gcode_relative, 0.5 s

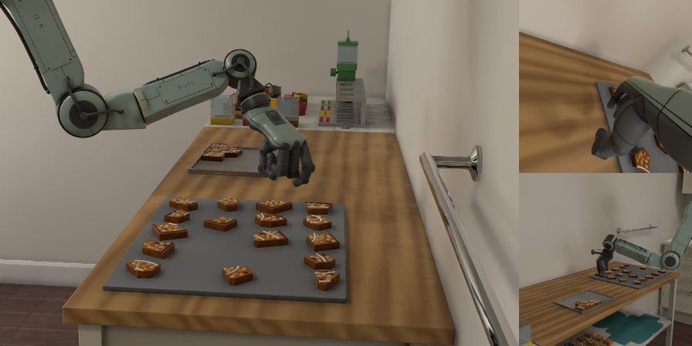R 636 -21 41, 0 1 -100, 58 -81 -1, 32, tips 22 21 132, 21 92 133, 8 52 89, -13 48 80. Base. Camera 331 -1644 513, 15 95 -26, 99 -15 1

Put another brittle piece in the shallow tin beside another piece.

G91 G1 X21.9 Y-135.7 Z0.0 A-0.2 B0.2 C-9.9 S31.9
